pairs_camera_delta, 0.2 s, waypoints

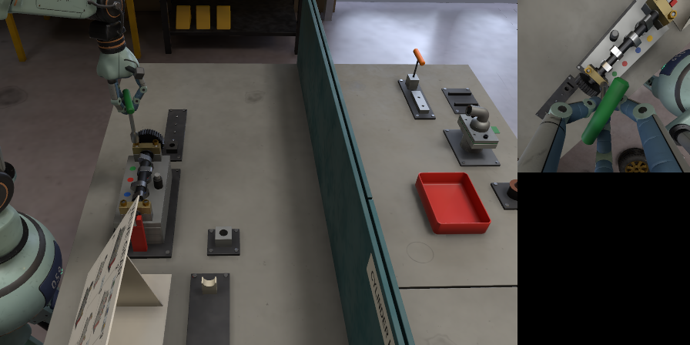R -317 -161 1217, 7 79 61, -96 22 -18, 4, tips 0 -12 147, 9 6 147, -5 4 146. Base. Camera 977, 3 -73 -68

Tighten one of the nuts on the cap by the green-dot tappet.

position x=+0 y=+0 z=+0 rotation rx=+0.1 ry=+0.6 rz=+0.9 grip=-4 thumb thumb_x=+1 thumb_y=+14 thumb_z=-8 index index_x=-11 index_y=-12 index_z=-8 middle middle_x=+5 middle_y=-5 middle_z=-4 | base forward=+0 left=+0 turn_left=+0.0
